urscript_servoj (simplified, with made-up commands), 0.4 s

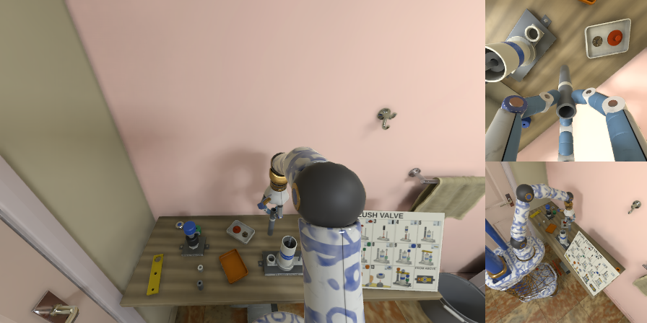R joints -11 23 -12 101 6 54 -17, 528 15 193, 6 1 -100, 97 24 6, 17, tips 0 -17 146, 14 8 146, -14 8 146. Torso joints 532. Base. Camera 29 150 776, 83 -1 -55, -2 -100 0
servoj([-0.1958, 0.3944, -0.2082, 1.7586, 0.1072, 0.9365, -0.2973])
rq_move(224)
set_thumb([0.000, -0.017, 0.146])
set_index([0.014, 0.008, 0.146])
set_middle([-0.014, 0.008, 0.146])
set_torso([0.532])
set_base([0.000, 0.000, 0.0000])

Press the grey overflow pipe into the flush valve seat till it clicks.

servoj([-0.2018, 0.1597, -0.1648, 2.0218, 0.0562, 0.9205, -0.4732])
rq_move(251)
set_thumb([0.000, -0.001, 0.138])
set_index([-0.006, -0.003, 0.133])
set_middle([0.006, -0.003, 0.133])
set_base([0.000, 0.000, -0.0001])
